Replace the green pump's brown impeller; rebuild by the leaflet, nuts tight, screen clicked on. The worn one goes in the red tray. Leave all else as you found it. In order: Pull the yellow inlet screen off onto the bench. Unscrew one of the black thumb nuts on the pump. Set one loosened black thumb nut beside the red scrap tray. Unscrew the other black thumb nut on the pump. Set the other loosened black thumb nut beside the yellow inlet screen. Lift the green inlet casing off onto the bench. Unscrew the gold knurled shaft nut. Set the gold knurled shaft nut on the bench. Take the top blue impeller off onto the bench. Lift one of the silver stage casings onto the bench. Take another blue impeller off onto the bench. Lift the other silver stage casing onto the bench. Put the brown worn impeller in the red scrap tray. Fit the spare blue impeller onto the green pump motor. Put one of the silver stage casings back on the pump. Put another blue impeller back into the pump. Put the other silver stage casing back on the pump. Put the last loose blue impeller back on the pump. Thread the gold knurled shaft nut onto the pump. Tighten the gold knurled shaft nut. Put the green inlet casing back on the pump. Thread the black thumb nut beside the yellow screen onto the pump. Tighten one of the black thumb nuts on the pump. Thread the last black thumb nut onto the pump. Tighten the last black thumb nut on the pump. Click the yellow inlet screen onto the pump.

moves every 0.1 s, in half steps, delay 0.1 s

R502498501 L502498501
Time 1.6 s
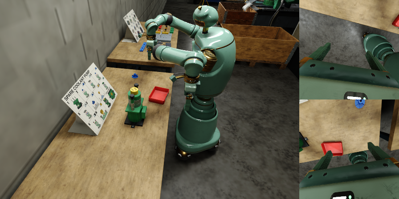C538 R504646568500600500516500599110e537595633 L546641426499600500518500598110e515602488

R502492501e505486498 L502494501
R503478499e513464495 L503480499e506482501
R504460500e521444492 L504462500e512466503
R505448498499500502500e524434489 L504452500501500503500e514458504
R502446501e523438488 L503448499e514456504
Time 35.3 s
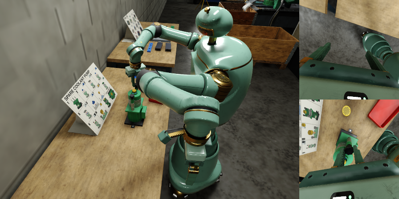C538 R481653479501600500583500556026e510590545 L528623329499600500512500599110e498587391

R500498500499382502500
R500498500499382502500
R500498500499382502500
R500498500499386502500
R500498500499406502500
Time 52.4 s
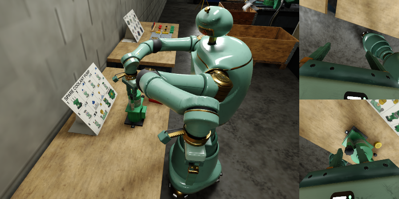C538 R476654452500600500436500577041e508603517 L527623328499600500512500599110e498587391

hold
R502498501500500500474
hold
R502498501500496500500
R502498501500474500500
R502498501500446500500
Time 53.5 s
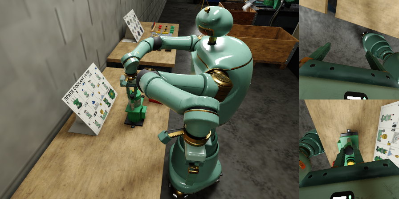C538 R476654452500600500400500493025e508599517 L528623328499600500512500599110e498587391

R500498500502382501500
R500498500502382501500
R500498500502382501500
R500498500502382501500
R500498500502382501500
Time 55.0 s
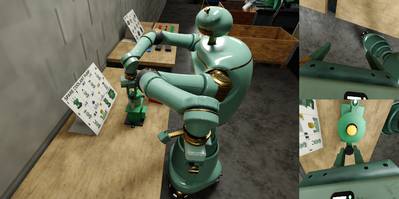C538 R476654452501600500596499529025e509590516 L527623329499600500512500599110e498587391

R501496498499382502500
R501496498499382502500
R501496498499382502500
R501496498499386502500
R501496498499406502500
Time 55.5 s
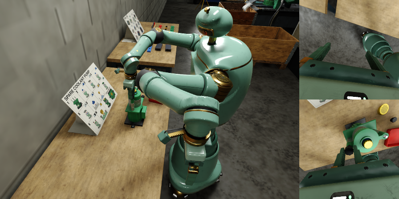C538 R476654452500600500516500599025e510588515 L527623328499600500512500599110e498587391

R501496498499432502500
R501496498499464502500
hold
hold
R501496498500500500513
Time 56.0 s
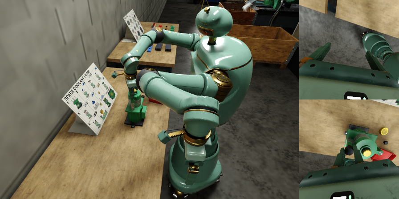C538 R476654452500600500474500597025e510587515 L527623329499600500512500599110e498587391

hold
hold
R501500503
R501500503499506502500
R501500503499528502500
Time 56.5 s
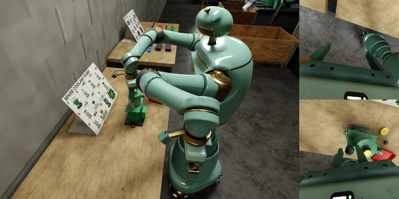C538 R476654452500600500474500597038e510587515 L528623328499600500512500599110e498587391

R500500500500554500500
R501500498498584499500
R503500499498606499500
R502498501500616500500e498508504
R502498501500618500500
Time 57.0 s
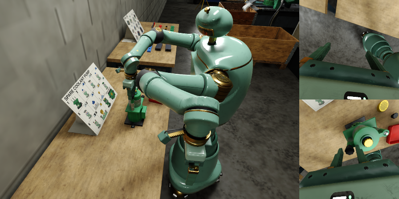C538 R476654452500600500544500590038e510588515 L527623328499600500512500599110e498587391

R500500500500618500500
R502500501498618499500
R502498501498618499500
R501498503500618500500
R500500500500618500500
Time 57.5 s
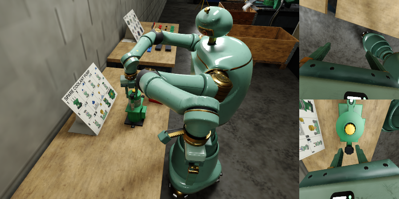C538 R476654452500600500600500499038e509590516 L528623329499600500512500599110e498587391

R500500500500618500500
R502498501500618500500e497514503
R502498501500618500500
R502500501500618500500
R500500500500618500500
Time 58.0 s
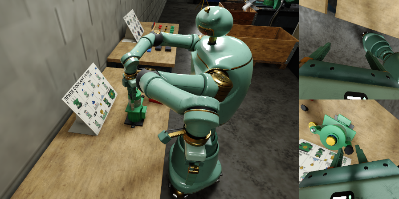C538 R476654452501600500543500410038e509592516 L528623329499600500512500599110e498587391

R500500500500618500500
R502500501500618500500
R502498501500618500500
R502498501500618500500
R502500501500618500500
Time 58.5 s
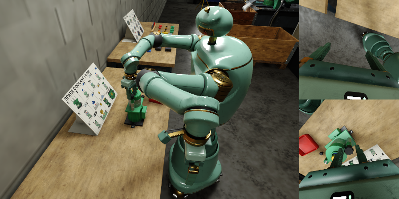C538 R476654452500600500437500422038e508595517 L528623328499600500512500599110e498587391

R502500501500618500500
R500500500500618500500e497520501
R500498500500618500500
R502500501500618500500
R502500501500614500500
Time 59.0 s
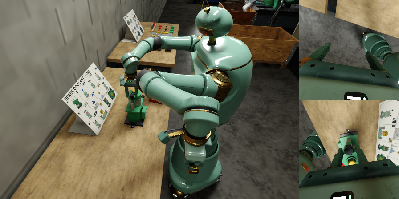C538 R476654452500600500403500523038e508599517 L527623328499600500512500599110e498587391

R503500499500594500500
R503498499500566500462
R500498500500534500500
R502500501500512500500
R502500501
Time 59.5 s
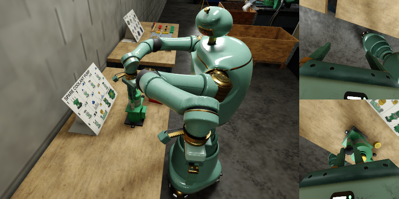C538 R476654452500600500436500577025e508601517 L528623328499600500512500599110e498587391

R502500501498494499500
R502500501500472500500
R502500501500446500500
R502500501500416500500
R502500501500392500500
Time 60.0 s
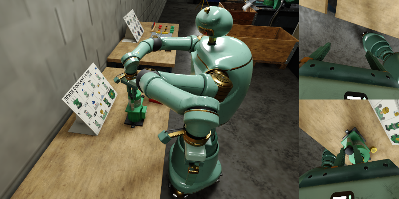C538 R476654452500600500417500555025e508601517 L528623328499600500512500599110e498587391

R502500501500382500500
R502500501500382500500
R500500500502382501500e503492499
R500500500502382501500
R500500500502382501500
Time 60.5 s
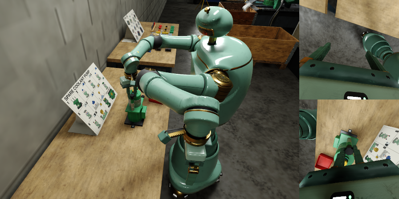C538 R476654452500600499413500450025e508597517 L528623329499600500512500599110e498587391

R500500500502382501500
R500500500502382501500
R500500500502382501500
R500498500501382503500
R498498499501382503500
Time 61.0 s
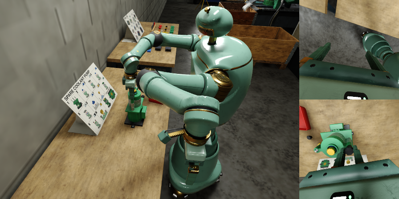C538 R476654452501600500507500400025e509593517 L528623329499600500512500599110e498587391

R498498499501382503500
R498498499501382503500
R498498499501382503500
R499498497499382502500
R499498497499380502500
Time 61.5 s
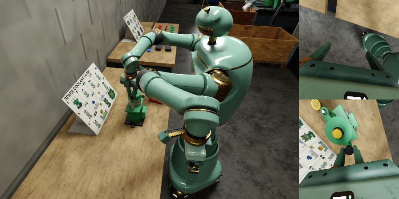C538 R476654452501600500593499463025e509591516 L528623329499600500512500599110e498587391

R499498497499380502500
R499498497499382502500
R501498498499382502500
R501498498499382502500
R501498498499382502500
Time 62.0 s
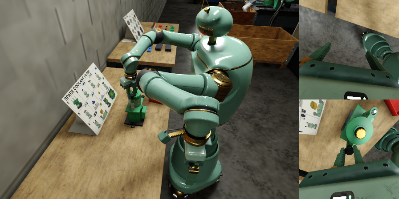C538 R476654452501600501574499568025e510588515 L527623328499600500512500599110e498587391

R501498498497382501500
R501498498497386501500
R501498498497406501500
R501498498497432501500
R501498498498464499500
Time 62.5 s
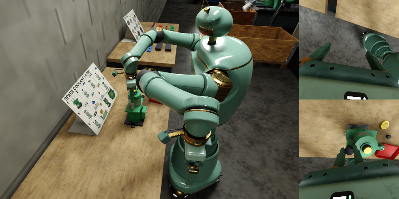C538 R476654452500600501484499599025e510587515 L527623328499600500512500599110e498587391

R501498498498488499500
hold
hold
R503498499498500499513
hold
hold
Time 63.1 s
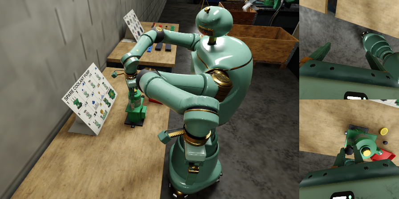C538 R476654452500600501473499596031e510587514 L527623329499600500512500599110e498587391

hold
R499500502500516500500
R500500500500540500500
R502500501500570500500e497510503
R502500501499598502500
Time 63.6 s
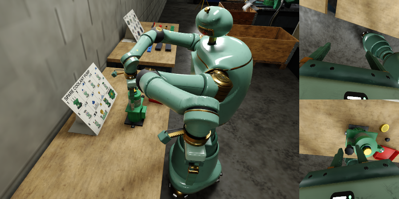C538 R476654452500600500487500599038e510587515 L527623328499600500512500599110e498587391

R500500500499612502500
R500498500500618500500
R502498501498618499500
R502500501498618499500
R502500501500618500500
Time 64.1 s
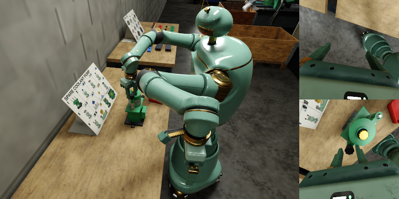C538 R476654452500600500579500562038e510589515 L528623328499600500512500599110e498587391

R500498500500618500500
R500498500500618500500
R502500501500618500500
R502500501499618502500e496514505
R502498501499618502500
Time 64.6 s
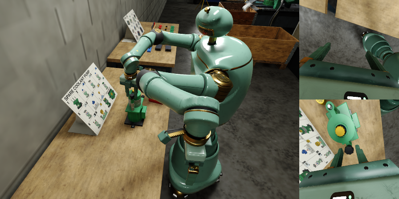C538 R476654452500600500590500456038e509590515 L528623328499600500512500599110e498587391

R500498500500618500500
R500500500500618500500
R502500501500618500500
R502500501500618500500
R502500501498618499500
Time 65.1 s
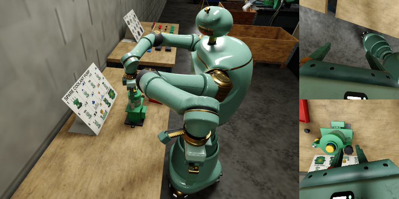C538 R476654452500600500511500401038e509593516 L528623328499600500512500599110e498587391

R500500500500618500500
R502498501500618500500
R502498501500618500500
R502500501500618500500e497518501
R502500501500618500500
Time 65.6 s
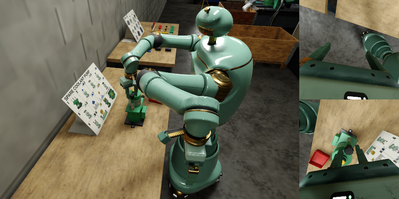C538 R476654452500600500410500457038e508596517 L528623328499600500512500599110e498587391

R500500500500618500500
R500500500500618500500
R502498501500604500500
R502498501500580500500
R502500501500550500462e499516502
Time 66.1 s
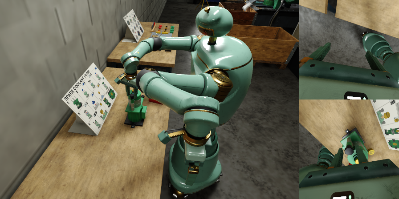C538 R476654452500600500420500560038e508600517 L528623328499600500512500599110e498587391

R501500498500522500500
hold
hold
R502500501500484500500
R502500501500460500500
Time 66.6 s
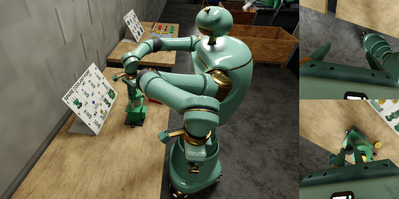C538 R476653452500600500436500577025e508602517 L528623329499600500512500599110e498587391

R502500501500430500500
R502500501500402500500
R500500500500386500500
R500500500500382500500
R500500500500382500500
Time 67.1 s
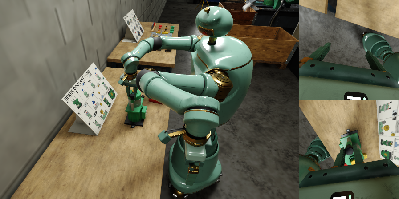C538 R476653452500600500401500515025e508599517 L528623328499600500512500599110e498587391

R500500500500382500500
R500500500500382500500
R500500500500382500500
R500500500500382500500
R500500500499382502500
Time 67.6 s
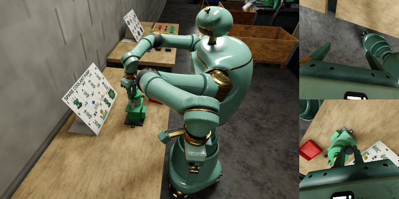C538 R476653452501600500444500417025e508595517 L528623329499600500512500599110e498587391

R500500500499382502500
R500500500502382501500
R500500500501382503500
R498500499499382502500
R498498499500382500500
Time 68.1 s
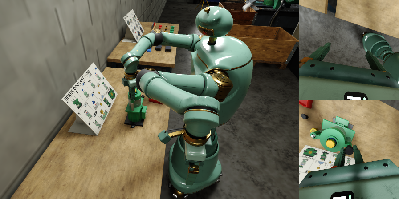C538 R476653452500600500549500413025e509591516 L528623329499600500512500599110e498587391

R501498498499382502500
R501498498499382502500
R501498498502380501500
R501498498500382500500
R501498498499382502500
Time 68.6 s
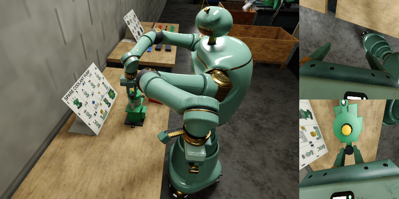C538 R476653452500600500600500507025e510589516 L527623329499600500512500599110e498587391

R501498498499382502500
R501498498499382502500
R501498498499380502500
R501498498499380502500
R501498498499396502500
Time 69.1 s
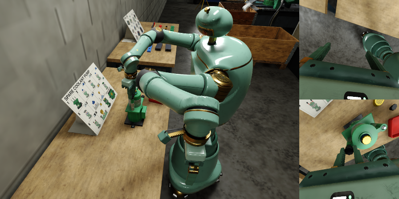C538 R476653452500600500537500593025e510587515 L527623329499600500512500599110e498587391

R501498498499420502500
R501498498499448502500
R501498498499478502500
hold
hold
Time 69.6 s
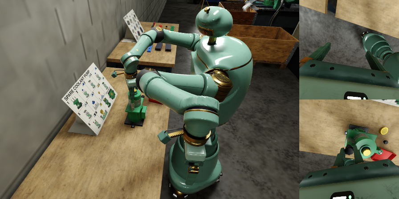C538 R476653452500600500474500597025e510587515 L527623329499600500512500599110e498587391

R501498498499500502513
hold
hold
hold
R499500502500504500500
